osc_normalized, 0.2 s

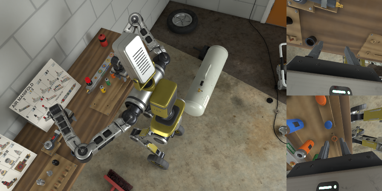R 323 -108 854, 0 0 -100, -100 1 0, 34. L 399 375 957, 0 0 -100, 0 -100 0, 70. Base. Camera -395 591 2234, 32 -40 -86, -88 -46 -12

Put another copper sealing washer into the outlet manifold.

[-0.008, 0.002, -0.038, -0.005, -0.002, -0.008, 0.39, 0.000, 0.000, 0.000, 0.000, 0.000, 0.000, -0.27, 0.000, 0.000, 0.000]
